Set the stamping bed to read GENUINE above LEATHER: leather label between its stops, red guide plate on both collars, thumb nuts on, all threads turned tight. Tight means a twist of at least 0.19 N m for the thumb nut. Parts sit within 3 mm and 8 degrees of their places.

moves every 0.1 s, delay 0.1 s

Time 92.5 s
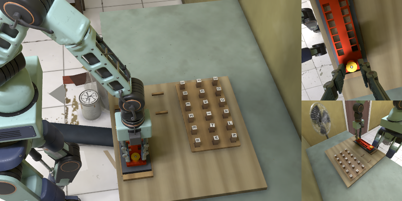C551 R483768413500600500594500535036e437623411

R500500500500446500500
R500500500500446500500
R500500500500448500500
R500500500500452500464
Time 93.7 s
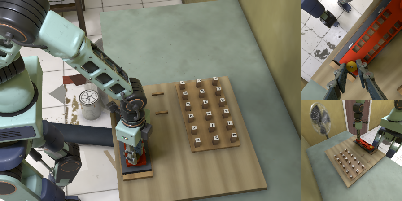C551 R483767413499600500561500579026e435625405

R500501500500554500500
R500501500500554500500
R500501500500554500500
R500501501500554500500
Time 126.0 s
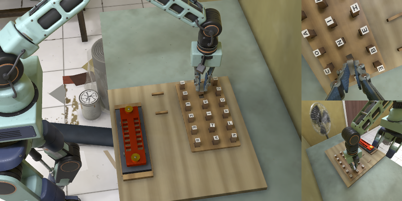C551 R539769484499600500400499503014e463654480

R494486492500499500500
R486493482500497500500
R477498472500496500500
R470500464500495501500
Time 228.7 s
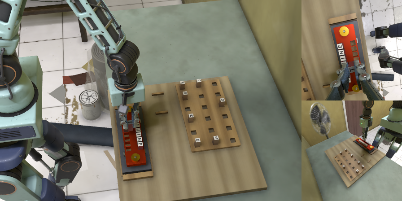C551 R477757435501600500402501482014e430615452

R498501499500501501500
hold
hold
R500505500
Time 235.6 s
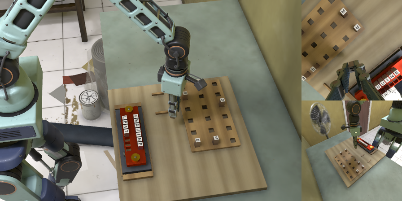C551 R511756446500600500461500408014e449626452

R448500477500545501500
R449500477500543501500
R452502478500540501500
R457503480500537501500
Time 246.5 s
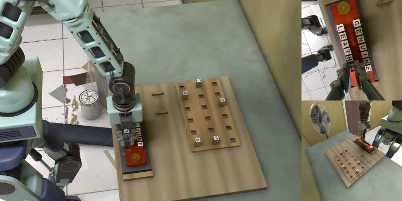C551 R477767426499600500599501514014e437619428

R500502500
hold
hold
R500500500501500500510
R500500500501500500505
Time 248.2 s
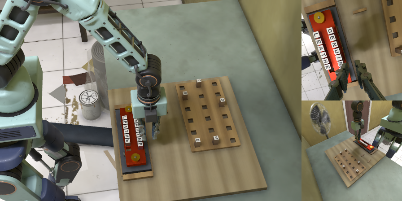C551 R497761428499600501599501515022e441621427

R559502505e533524504
R559505506
R551509505
R540511503
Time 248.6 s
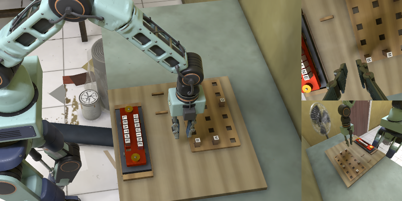C551 R522762430498600501599502515026e456632428

R527510502
R513506501
R503502500
R500501500
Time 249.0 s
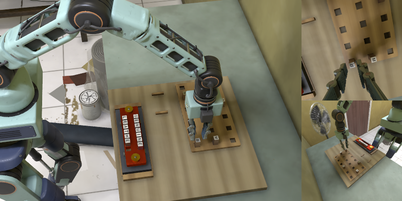C551 R532766431499600501599501515026e464641429

hold
hold
hold
R500504500
R500509500
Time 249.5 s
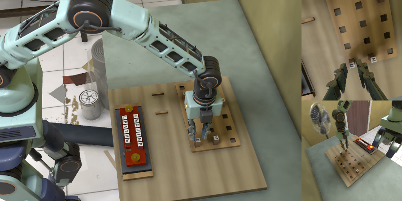C551 R532766431499600501599501515026e464641429

R500512500
R500512500
R500510500
R500506500
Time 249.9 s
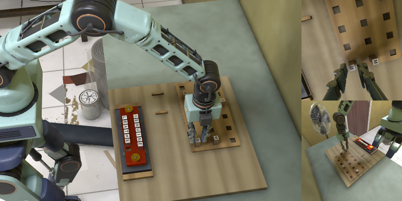C551 R532771431499600501599501515026e466644428

R500503499
hold
hold
R500500500500500500474
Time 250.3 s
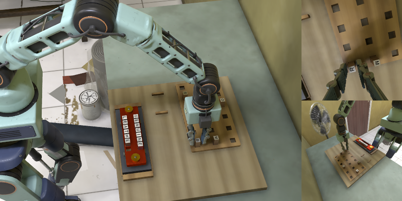C551 R532773431499600501599500515026e466644428

hold
hold
hold
hold
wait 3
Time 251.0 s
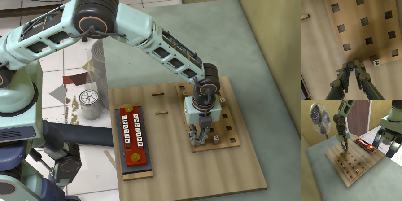C551 R532773431499600501599500515014e466644428

hold
hold
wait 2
R500496500
R500491500
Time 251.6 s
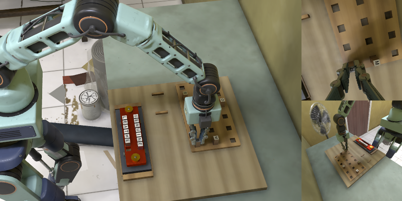C551 R532773431499600501599500515014e466644428

R499481500500501500500
R497472500500505500500
R490468499500516500500
R483471498500528501500
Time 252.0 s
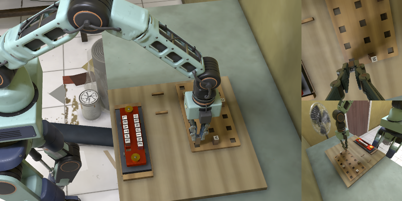C551 R531763431500600501600500508014e461637429

R475480496500540501500
R471490495500548501500
R469497494499551501500
R469499494499553501500
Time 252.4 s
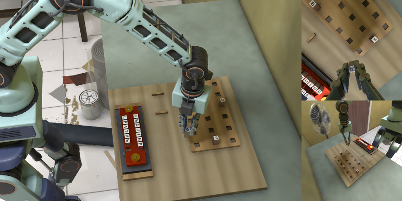C551 R522756429500600501590501457014e454630433

R469500495500552500500
R469500495500552500500
R468500495500553501500
R469500495500553501500
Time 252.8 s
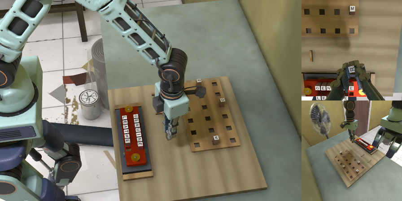C551 R508756426500600500531500405014e447624439

R468500494499553501500
R469499494499552501500
R469500495500551501500
R468501495500552500500e487494513
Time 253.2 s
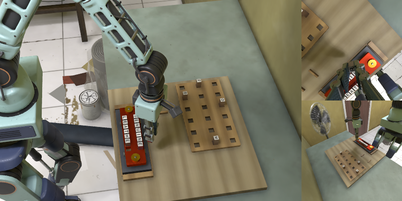C551 R494756424499600500454499411014e440619444

R470501495499550500500e488495513
R473502496499546501500
R480504496499534501500
R489505498499520500500
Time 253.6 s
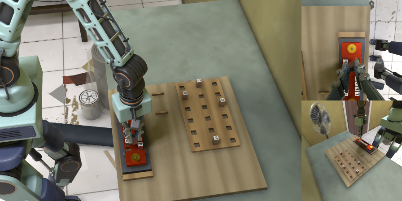C551 R480756422498600500404498473014e435617449

R495503499500510500500
R498501500500503501500
hold
hold
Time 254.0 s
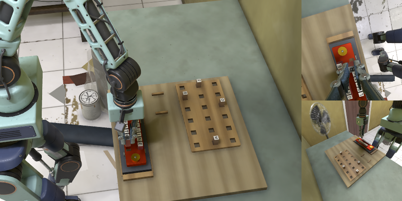C551 R477758421498600499401498486014e435617450

R500504500
R500509500501500499500
R500512500
R500512499
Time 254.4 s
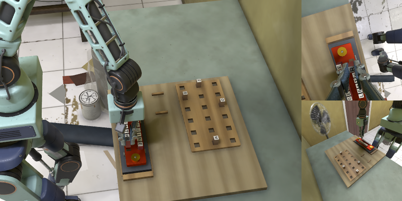C551 R477760421498600500401498486014e437618449

R500511500
R500509500
R500509500
R500509500
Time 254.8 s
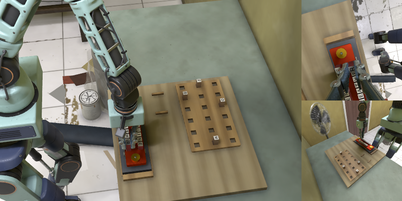C551 R477765421498600500401498486014e442621448

R500508500
R500505500
R500502500
hold
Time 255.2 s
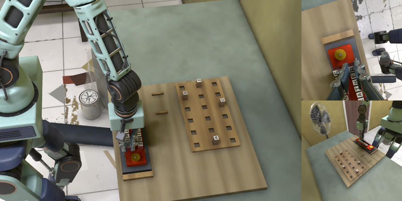C551 R477768421498600500401498486014e444622448

hold
hold
R500500500500500500510
R500500500500500500505
hold
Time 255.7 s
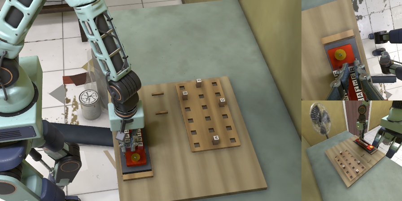C551 R477768421498600500401498486020e444622448

hold
R500498500
R500495500
R500488500
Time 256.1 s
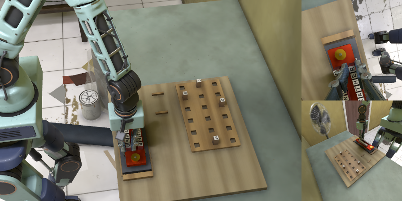C551 R477767421498600500401498486019e443621448

R500478500
R500471506500500500540
R501467516500500500540
R502466528500500500540
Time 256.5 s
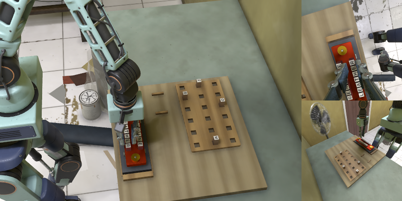C551 R478755424499600500401499486033e432615450

R502468537500500500540
R502474539500500500540
R502483533500500500540
R502492521500500500540
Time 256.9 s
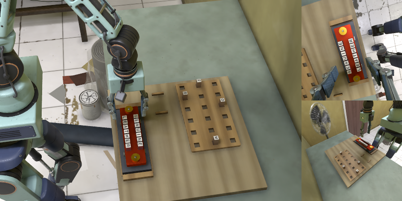C551 R479744439499600499401499486088e419611452

R501499510501500500540
R500503503501500500535
R500504500
R500503500
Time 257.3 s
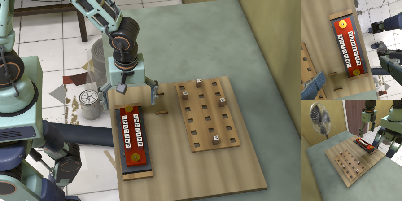C551 R479744442499600500401499486138e419611453

hold
hold
hold
hold
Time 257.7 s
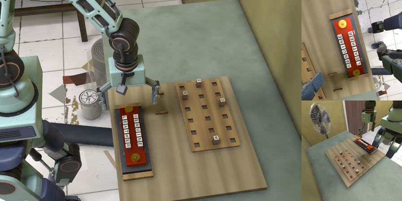C551 R479745442499600500401499486138e419611453

hold
hold
hold
hold
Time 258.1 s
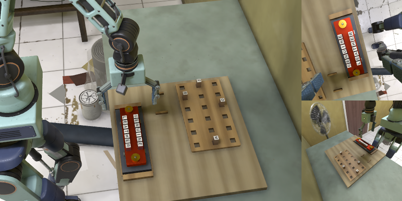C551 R479745442499600500401499486138e419611453

done
